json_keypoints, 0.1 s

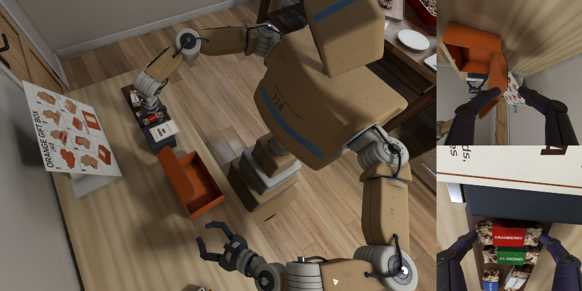R 498 -413 890, 1 -23 -97, 100 5 0, 102, tips 0 -61 147, 0 58 147. L 554 186 1069, 33 -75 -58, 91 41 -1, 28, tips 0 23 146, 0 -22 147. Base. Camera 593 248 1781, -29 -37 -88, -85 52 6
{"right": {"points": [496.8, -386.0, 1007.2, 437.3, -416.3, 890.3, 558.9, -410.4, 890.3], "thumb": [0.0, -60.6, 146.7], "index": [0.0, 57.7, 147.3]}, "left": {"points": [514.0, 275.9, 1138.3, 575.6, 195.9, 1069.0, 531.6, 176.3, 1069.3], "thumb": [0.0, 22.8, 146.4], "index": [0.0, -22.0, 146.9]}, "base": [0.0, 0.0, 0.000]}

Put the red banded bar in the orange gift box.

{"right": {"points": [497.3, -383.9, 1030.5, 445.4, -413.8, 913.6, 552.0, -408.7, 913.7], "thumb": [0.0, -52.2, 147.7], "index": [0.0, 44.8, 148.3]}, "left": {"points": [514.3, 275.5, 1138.3, 575.9, 195.7, 1068.9, 531.9, 176.0, 1069.2], "thumb": [0.0, 22.8, 146.8], "index": [0.0, -22.1, 146.9]}, "base": [0.2, -0.2, 0.000]}
